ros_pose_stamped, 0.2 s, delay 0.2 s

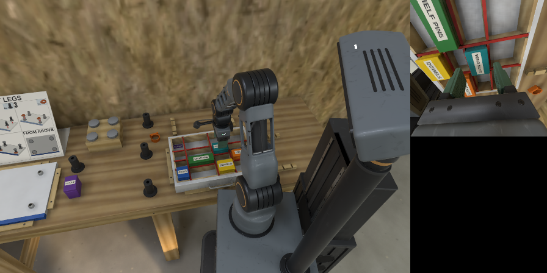R 173 -339 110, 0 -2 -100, 25 -97 2, 57. Base. Camera 192 444 957, 4 -69 -73, -100 -5 -1
pose: {position: {x: 0.1734, y: -0.3392, z: 0.1104}, orientation: {x: 0.992, y: 0.128, z: 0.000, w: 0.008}}
gripper: {position: 0.0565}
base: {forward: 0.0000, left: 0.0000, turn_left: 0.000}

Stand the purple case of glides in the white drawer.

pose: {position: {x: 0.1733, y: -0.3387, z: 0.1318}, orientation: {x: 0.992, y: 0.128, z: -0.001, w: 0.007}}
